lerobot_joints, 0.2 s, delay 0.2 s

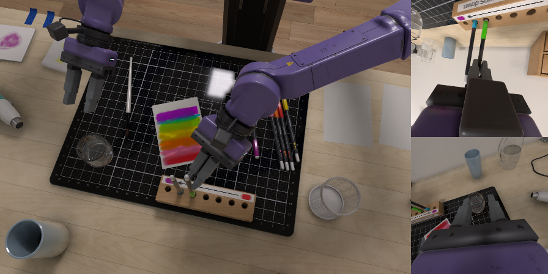R joints 161 40 13 127 -122 -46 -60, 579 -291 933, 84 -12 -53, -14 -99 0, 39. L joints 112 22 67 86 -99 -42 -115, 679 -15 923, 70 -38 -60, 47 88 0, 8. Torso joints 601. Base. Camera 791 46 1499, -33 -10 -94, -24 97 -2
{"right_j1.pos": 161.3, "right_j2.pos": 40.2, "right_j3.pos": 13.1, "right_j4.pos": 126.5, "right_j5.pos": -122.5, "right_j6.pos": -46.2, "right_j7.pos": -60.4, "right_grip.pos": 42, "left_j1.pos": 111.9, "left_j2.pos": 21.5, "left_j3.pos": 66.9, "left_j4.pos": 85.8, "left_j5.pos": -98.8, "left_j6.pos": -42.2, "left_j7.pos": -114.6, "left_grip.pos": 9, "t1.pos": 601.0, "forward.pos": 0.0, "left.pos": 0.0, "turn_left.pos": 0.0}

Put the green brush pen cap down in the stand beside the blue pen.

{"right_j1.pos": 161.2, "right_j2.pos": 40.2, "right_j3.pos": 13.1, "right_j4.pos": 126.6, "right_j5.pos": -122.5, "right_j6.pos": -46.2, "right_j7.pos": -60.3, "right_grip.pos": 42, "left_j1.pos": 111.0, "left_j2.pos": 21.3, "left_j3.pos": 66.2, "left_j4.pos": 85.9, "left_j5.pos": -100.9, "left_j6.pos": -41.3, "left_j7.pos": -113.3, "left_grip.pos": 0, "t1.pos": 601.0, "forward.pos": 0.0, "left.pos": 0.0, "turn_left.pos": 0.0}
